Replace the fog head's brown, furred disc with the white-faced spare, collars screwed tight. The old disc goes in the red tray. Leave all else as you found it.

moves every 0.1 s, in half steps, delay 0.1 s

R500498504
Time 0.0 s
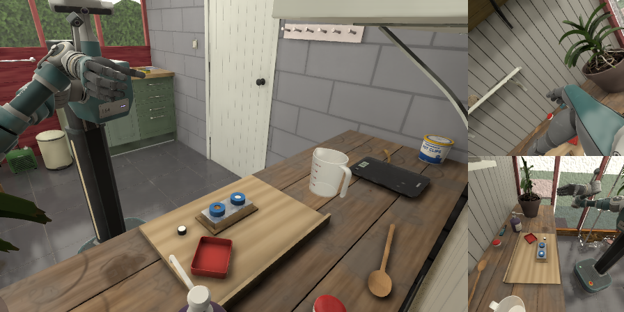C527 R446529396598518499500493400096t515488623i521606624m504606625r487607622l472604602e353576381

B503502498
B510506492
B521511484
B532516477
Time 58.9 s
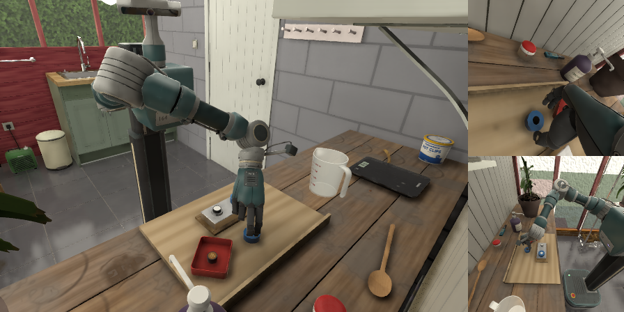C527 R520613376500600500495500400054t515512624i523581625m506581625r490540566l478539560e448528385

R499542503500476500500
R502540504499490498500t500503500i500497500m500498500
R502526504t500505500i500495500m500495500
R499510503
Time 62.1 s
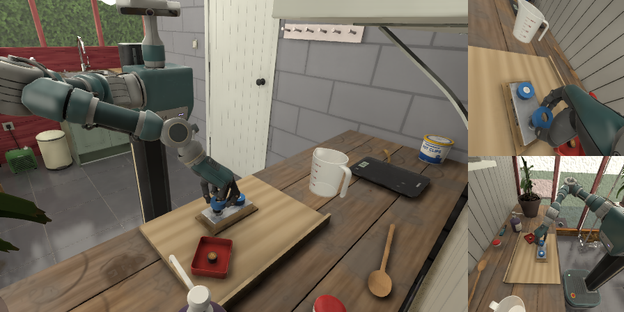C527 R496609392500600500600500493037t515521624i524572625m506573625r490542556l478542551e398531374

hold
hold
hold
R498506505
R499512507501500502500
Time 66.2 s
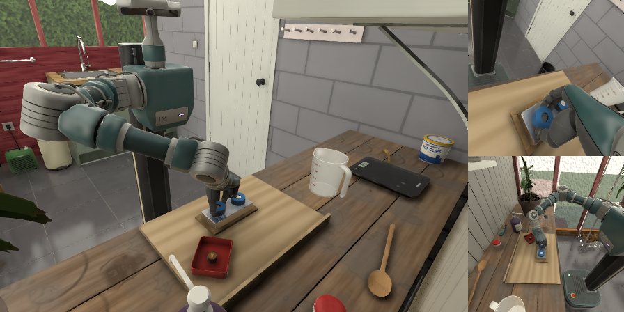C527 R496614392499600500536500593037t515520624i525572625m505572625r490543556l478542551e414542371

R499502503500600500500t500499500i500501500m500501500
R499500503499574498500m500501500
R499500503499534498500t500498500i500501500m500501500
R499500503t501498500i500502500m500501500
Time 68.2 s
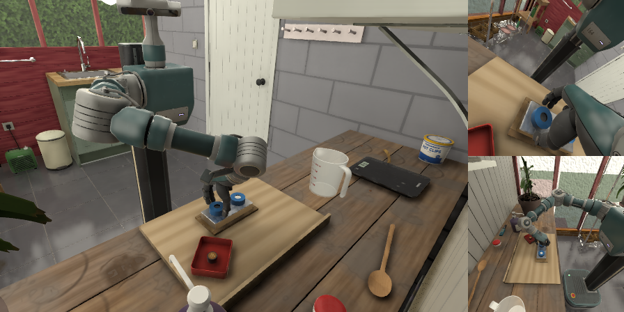C527 R496614392500600501431500573055t515512624i524581626m507582625r490540566l479539559e439545377

R499500503497388499500e545460529
R499498503498388501500
R499498503500388500500
R501498502500388500500e499470507
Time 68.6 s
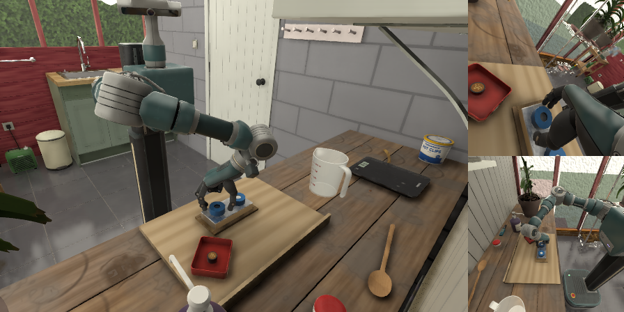C527 R496614392500600500401500487055t515512624i524581626m507582625r490540566l479539559e447537383

R498500501500390500500
R499500503500390500500
R499500503500390500500
R499498503500388500500
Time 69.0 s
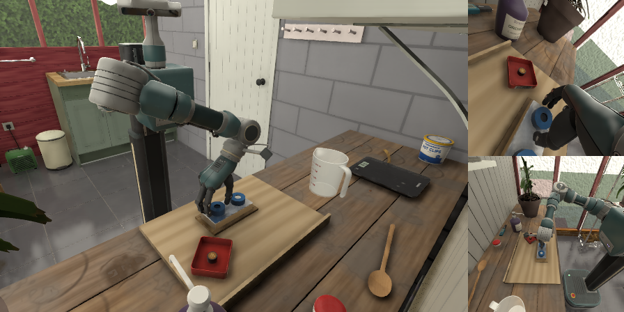C527 R496614392501600500434501425055t515512624i524581626m507582625r490540566l479539559e444532383

R499500503500388500500
R501500502502390499500
R501500502502390499500
R501498502502388499500
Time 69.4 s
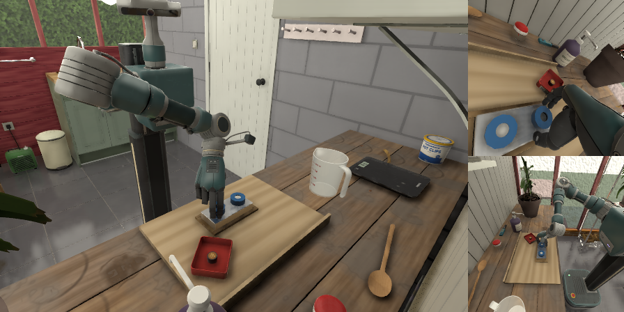C527 R496614392500600501511501401055t515512624i524581626m507582625r490540566l479539559e430528378

R499500503501388497500e391502482
R499502503501390497500t500501500
R501502502502400499500t500505500i500495500m500495500
R500502500502414499500
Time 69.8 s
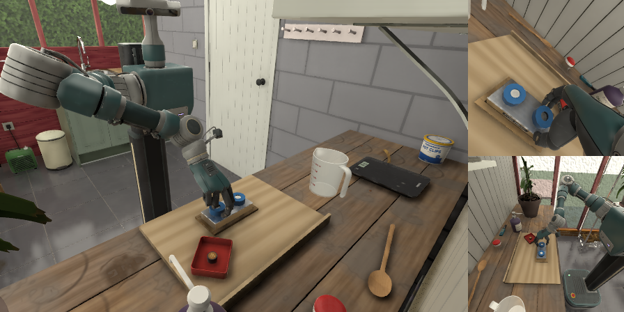C527 R495614393499600501581501442055t515512624i524581626m507582625r490540566l479539559e409527374

R502500499501426497500t500505500i500495500m500495500e481466512
R504498498501454497500t500504500i500495500m500495500
Rt500504500i500499500m499500500
R498500501500498500500t500504500m500502500
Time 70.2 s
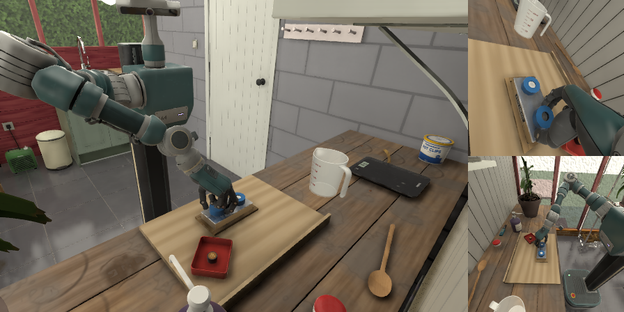C527 R496614392500600500600500490043t515517624i524576626m507576625r490540566l479539559e404522376

R499500503500504500500i500497500m500498500
R500502504500532500500t501512498i499491498m500492498r500500498l500500498e482548484
R502502504498566501500t501521495i499486497m500487497r500500497e484590472
R499500503498590501500t503524493i499486497m500488496l501500497e514582477
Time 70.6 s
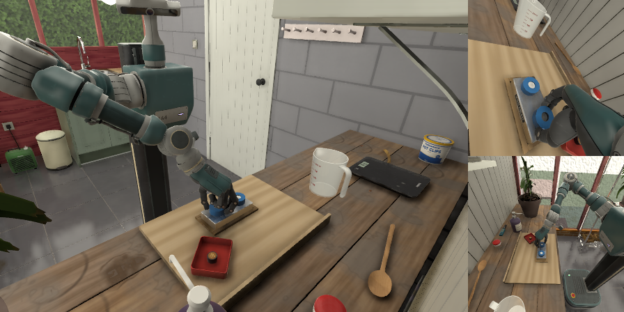C527 R496614393500600501598500483040t514520624i524574626m506575625r490540565l479539559e403526375

R501498502498606501500t504525493i498485497m500487496r500500497
R501498502498612501500r500500497l501501498
R501498502498612501500l501501498
R501498502498612501500r500500497l500500498e606504517
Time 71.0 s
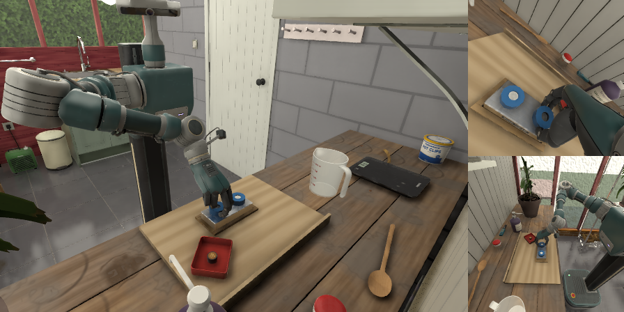C527 R496614392500600501562501421038t515521624i524574625m507574625r490540561l479539556e413537372

R501498502496612502500l500500498e606496525
R501498502496612502500
R501498502499614503500m499488497r500501498l500501498e582496531
R501498502499614503500e574476537
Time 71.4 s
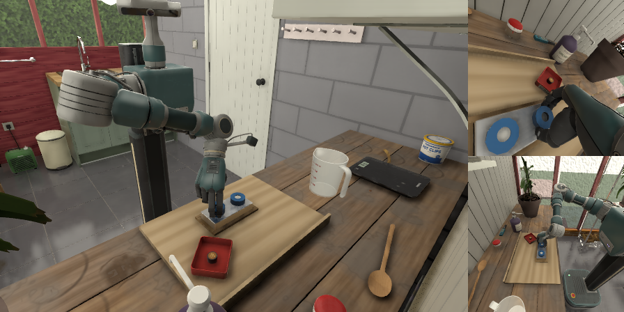C527 R496615392501600500484500401038t515521624i524573625m507573625r490540559l479540553e434538377

R501496502498612501500
R501496502498612501500t504525493r499501499l500501499
R501498502498612501500
R501498502498610501500
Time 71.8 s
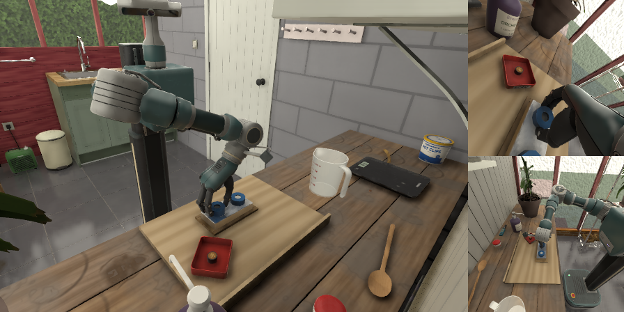C527 R496615392501600500416501446038t515521624i524573625m506573625r490541557l479541552e446538382

R501498502498610501500r500501499
R499498503498612501500
R499498503498612501500
R499498503500612500500t502517497i499489498m500491498r500501499e459512478
